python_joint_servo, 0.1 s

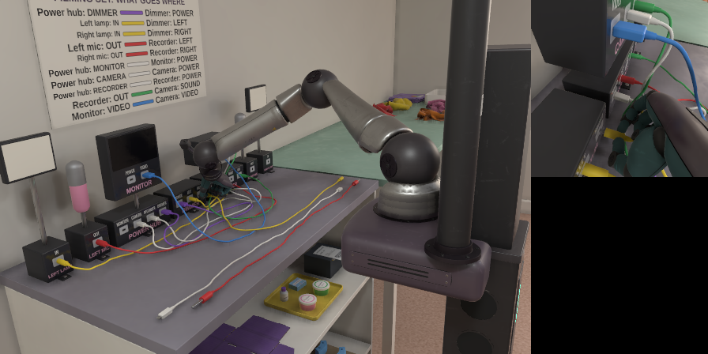R joints 32 70 53 75 73 -68 -28, 724 -134 33, 49 2 -87, -3 -100 -3, 0, tips 17 35 106, 18 56 108, 7 45 63, -10 44 56, -22 42 51. Torso joints 622. Base. Camera -188 905 519, 53 -80 -30, -84 -54 -5
arm.servo_j([0.553, 1.230, 0.922, 1.314, 1.282, -1.191, -0.483])
arm.gripper.move(0.000)
arm.move_thumb(0.017, 0.035, 0.106)
arm.move_index(0.018, 0.056, 0.108)
arm.move_middle(0.007, 0.045, 0.063)
arm.move_ring(-0.010, 0.044, 0.056)
arm.move_little(-0.022, 0.042, 0.051)
torso.move(0.622)
base.move(0.000, 0.000, 0.000)

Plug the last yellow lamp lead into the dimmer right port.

arm.servo_j([0.551, 1.232, 0.922, 1.311, 1.281, -1.190, -0.483])
arm.move_thumb(0.018, 0.043, 0.103)
arm.move_index(0.020, 0.048, 0.104)
arm.move_middle(0.007, 0.044, 0.063)
arm.move_ring(-0.010, 0.044, 0.055)
